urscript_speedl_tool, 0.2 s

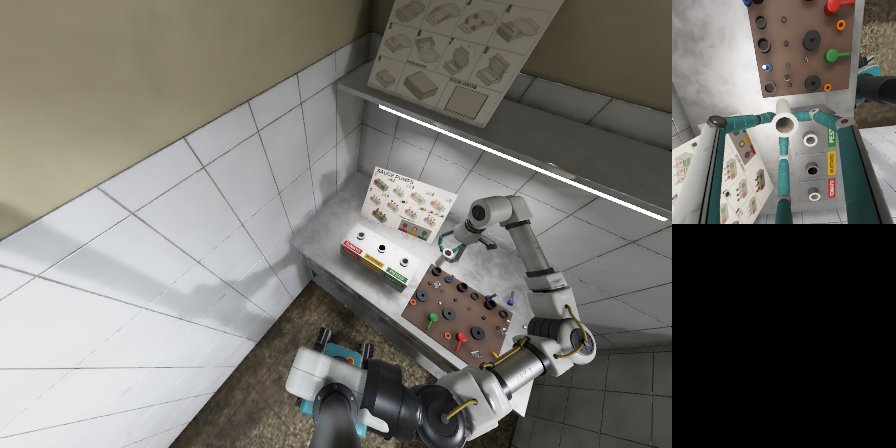R 441 826 381, -1 100 -1, -96 -1 -28, 25, tips 0 -20 198, 18 10 199, -15 8 199. Base. Camera 1094, -1 85 53, 100 1 0

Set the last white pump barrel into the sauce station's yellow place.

speedl(in_tool([-0.150, 0.191, -0.037, -0.02, -0.01, 0.00]), a=5)
rq_move(240)
set_thumb([0.000, 0.000, 0.000])
set_index([0.000, 0.000, 0.000])
set_middle([0.000, 0.000, 0.000])
set_base([0.000, 0.000, 0.00])
